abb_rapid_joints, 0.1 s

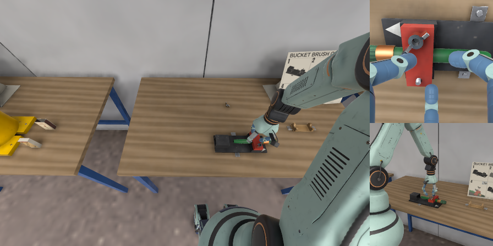R joints 18 20 124 5 29 -84, 360 -124 84, -1 0 -100, 48 88 0, 45, tips 0 -28 146, 27 16 146, -27 16 146. Torso joints 281. Base. Camera 43 210 698, 54 0 -84, 0 -100 0
MoveAbsJ [18.1,20.4,124.0,4.6,28.7,-83.6], vmax, fine, tool0;
g_MoveTo 44.8;
Set_thumb [0.0,-28.1,145.7];
Set_index [27.4,16.0,146.4];
Set_middle [-27.1,15.9,146.1];
Set_torso [281.3];
Set_base [0.0,0.0,0.0];

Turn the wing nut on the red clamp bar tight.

MoveAbsJ [20.2,18.8,127.6,5.3,26.8,-86.5], vmax, fine, tool0;
g_MoveTo 46.8;
Set_thumb [0.0,-31.3,146.4];
Set_index [27.0,16.0,146.3];
Set_middle [-26.7,16.7,146.0];
Set_base [-0.1,0.0,0.0];
